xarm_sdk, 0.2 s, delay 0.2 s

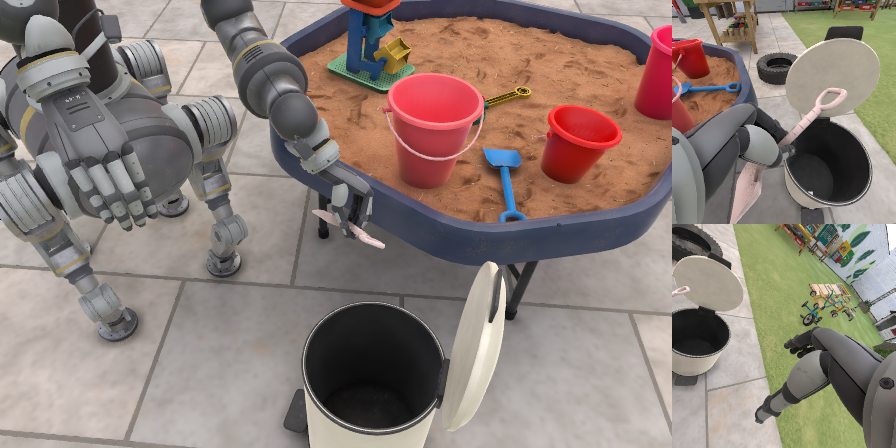R 589 -98 758, 0 0 -100, 100 0 0, 81, tips 13 -10 103, 18 89 104, 3 90 105, -11 90 102, -24 88 86. L 645 187 534, 42 -42 -80, -55 -82 15, 0, tips 14 -36 103, 18 -44 105, 3 -40 102, -10 -39 101, -23 -43 91. Camera 1057 -189 1143, -53 44 -73, 64 77 0
right.set_servo_cartesian([589.0, -98.4, 758.4, -179.9, 0.0, 90.1])
right.set_gripper_position(850)
right.move_thumb(12.5, -10.4, 103.3)
right.move_index(17.8, 89.0, 104.3)
right.move_middle(3.3, 89.6, 105.3)
right.move_ring(-10.6, 89.9, 102.2)
right.move_little(-23.7, 87.8, 85.8)
left.set_servo_cartesian([645.2, 187.2, 533.8, 169.6, -35.2, -27.8])
left.set_gripper_position(0)
left.move_thumb(13.7, -36.2, 102.9)
left.move_index(17.6, -43.9, 105.0)
left.move_middle(3.4, -40.3, 102.5)
left.move_ring(-10.5, -39.2, 101.2)
left.move_little(-23.3, -43.3, 91.4)

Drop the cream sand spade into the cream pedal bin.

right.set_servo_cartesian([589.3, -98.4, 758.5, -179.9, 0.0, 90.1])
left.set_servo_cartesian([743.5, 144.6, 481.5, 159.3, -41.6, -21.2])
left.set_gripper_position(3)
left.move_thumb(15.6, -58.4, 91.8)
left.move_index(16.6, -27.3, 96.9)
left.move_middle(3.7, -38.4, 101.4)
left.move_ring(-9.7, -37.7, 100.1)
left.move_little(-23.1, -41.9, 91.4)
